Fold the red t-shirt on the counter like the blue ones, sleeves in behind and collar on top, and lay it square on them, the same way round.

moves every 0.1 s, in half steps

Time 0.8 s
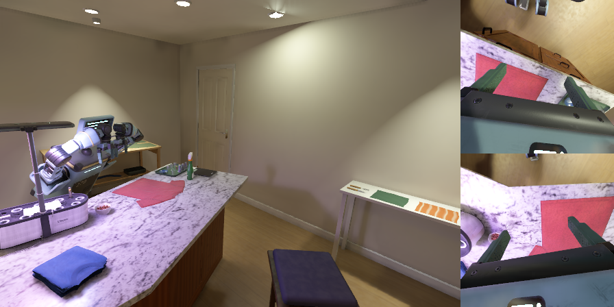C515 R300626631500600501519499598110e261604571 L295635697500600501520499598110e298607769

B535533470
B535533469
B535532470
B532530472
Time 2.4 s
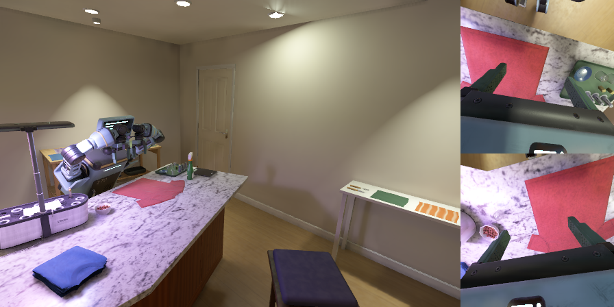C515 R322626634500600501535500594110e275604582 L328635700500600501535499593110e345607770

R505500487498506498500
R509502477496512496500
R511502469494516497500
R512502462492518497500
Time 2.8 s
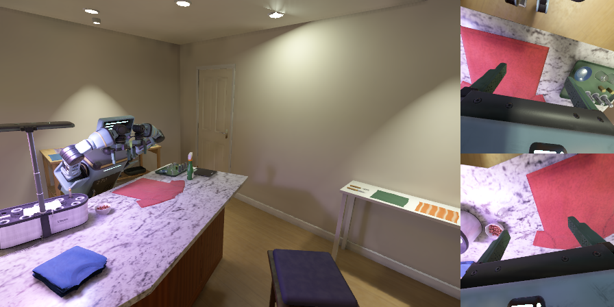C515 R324627629502600497543502590110e274604581 L328635700500600501536499593110e345607770

R515504458489522495500
R517504454489524495500
R516504448489526495500
R518504446489528493500e485498492
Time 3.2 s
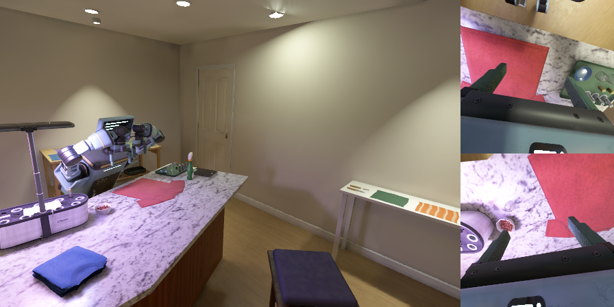C515 R328628618504599488560507580110e272605579 L328635700500600501536499593110e345607770

R520504443487530493500e485496494
R519502439487530493500
R521502437485530492500
R521504435485532492500
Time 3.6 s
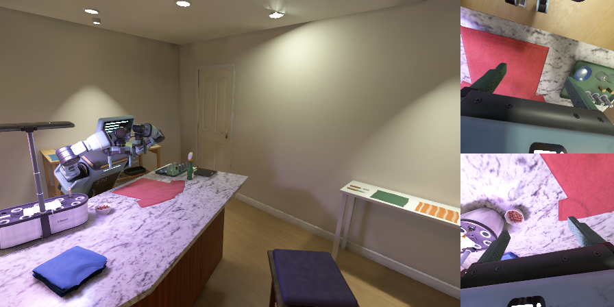C515 R332628604505597477577511562110e270605577 L328635700500600501535499593110e345607770

R521504435485534494500
R521504435485534494500
R523504435485534492500e498498502
R521504433485534492500e498496502
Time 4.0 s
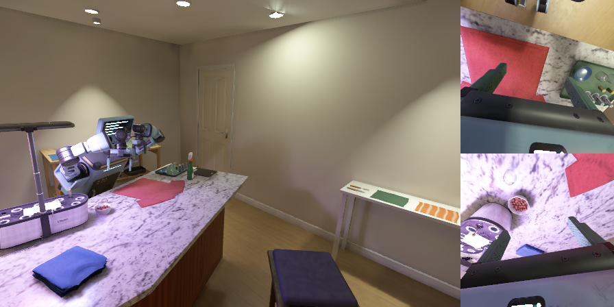C515 R337629589503594465592512538110e270605577 L328635700500600501535499593110e345608770

R521502435485532492500
R521502437485532492500
R519504437487532493500
R517504440487530493500
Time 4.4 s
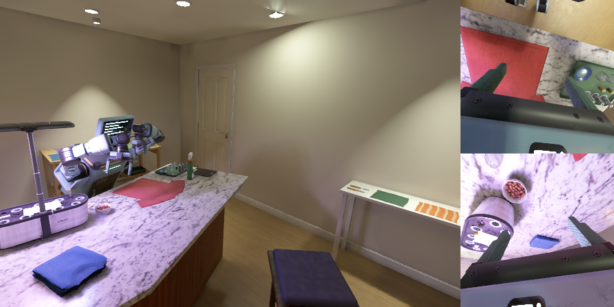C515 R341630575497590456599509513110e272606578 L328635700500600501536499593110e345607770

R518504444487528493500
R516502446487528493500
R515502450487526493500
R513502452487524495500
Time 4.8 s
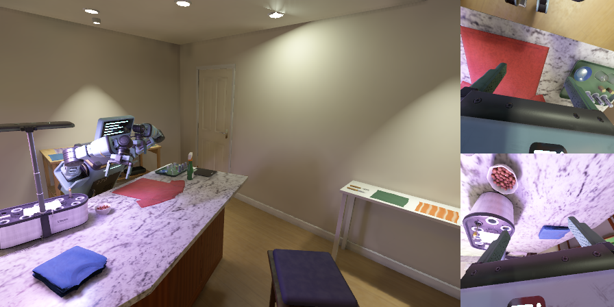C515 R344631564491585449600505491110e276607580 L328635700500600501535499593110e345607770

R513502458489522495500
R512502462491520495500
R509502469493516495500
R507502475494512497500
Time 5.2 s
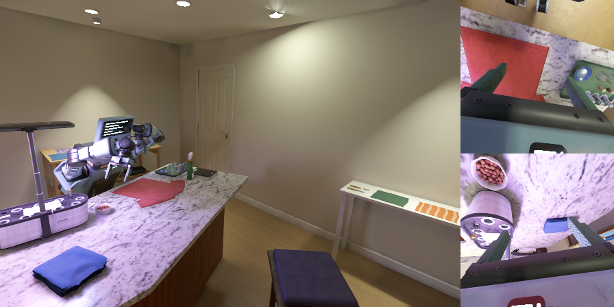C515 R347631556486583445597501477110e280608582 L328635700500600501535499593110e345607770

R504500485496508498500
hold
hold
R506500501502492500500
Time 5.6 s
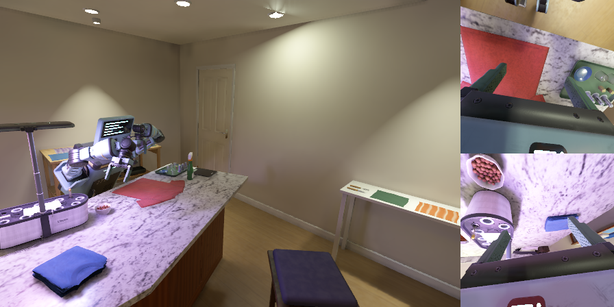C515 R347631554486582445597500475110e281609583 L328635700500600501536499593110e345607770

R514500502506486499500
R521502506508480499500
R525502507508476499500
R525502505510476499500
